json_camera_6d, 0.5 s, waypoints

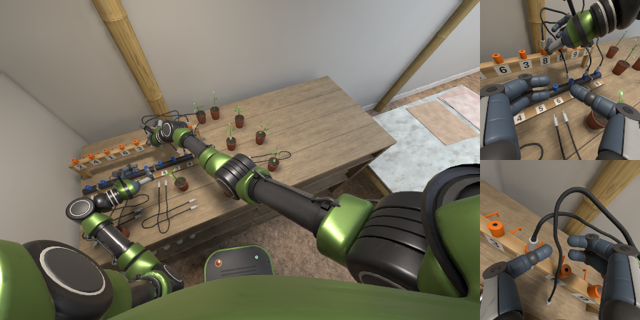R -408 -145 870, -54 -40 74, 57 -82 -3, 21, tips 0 -19 130, 12 18 131, -12 18 131. L -401 32 753, 12 -63 77, 99 11 -6, 27, tips 0 23 130, 12 -22 131, -12 -22 130. Base. Camera 1708, 0 -51 -86
{"right": {"position": [-0.408, -0.145, 0.870], "rotation": [-0.623, -0.405, -0.669, 0.566, -0.824, -0.028], "gripper": 0.021, "thumb": [0.000, -0.019, 0.130], "index": [0.012, 0.018, 0.131], "middle": [-0.012, 0.018, 0.131]}, "left": {"position": [-0.401, 0.032, 0.753], "rotation": [0.041, -0.772, -0.635, 0.992, 0.105, -0.063], "gripper": 0.027, "thumb": [0.000, 0.023, 0.130], "index": [0.012, -0.022, 0.131], "middle": [-0.012, -0.022, 0.130]}, "base": [0.000, 0.000, 0.000]}

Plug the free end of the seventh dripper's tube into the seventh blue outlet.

{"right": {"position": [-0.408, -0.145, 0.871], "rotation": [-0.624, -0.406, -0.668, 0.566, -0.824, -0.028], "gripper": 0.000, "thumb": [0.000, -0.008, 0.130], "index": [0.012, 0.009, 0.131], "middle": [-0.012, 0.009, 0.131]}, "left": {"position": [-0.401, 0.032, 0.753], "rotation": [0.041, -0.772, -0.635, 0.992, 0.105, -0.064], "gripper": 0.027, "thumb": [0.000, 0.023, 0.129], "index": [0.012, -0.022, 0.131], "middle": [-0.012, -0.022, 0.130]}, "base": [0.000, 0.000, 0.000]}
